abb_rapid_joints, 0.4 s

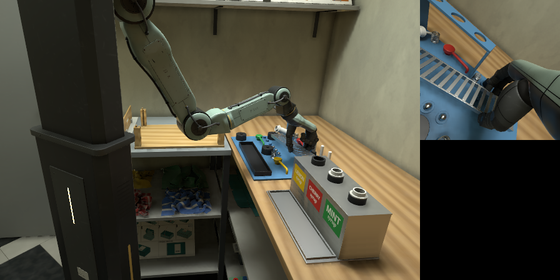R joints 37 22 87 -8 -71 11, 596 -397 67, 2 -2 -100, 67 -75 3, 51, tips 19 21 148, 31 91 150, 8 91 150, -13 49 71. Torso joints 731. Base. Camera -560 -613 533, 81 45 -37, 49 -87 3
MoveAbsJ [37.0,21.7,86.7,-7.5,-70.6,11.3], vmax, fine, tool0;
g_MoveTo 51.1;
Set_thumb [19.0,21.0,148.5];
Set_index [30.8,91.0,150.0];
Set_middle [8.5,91.3,149.6];
Set_ring [-13.1,49.3,70.8];
Set_torso [731.2];
Set_base [0.0,0.0,0.0];

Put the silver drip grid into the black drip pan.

MoveAbsJ [37.0,21.8,87.6,-7.3,-71.8,11.2], vmax, fine, tool0;
g_MoveTo 36.2;
Set_thumb [21.3,47.1,143.3];
Set_index [29.5,77.5,147.7];
Set_middle [8.1,77.8,146.5];
Set_ring [-14.1,50.7,67.2];
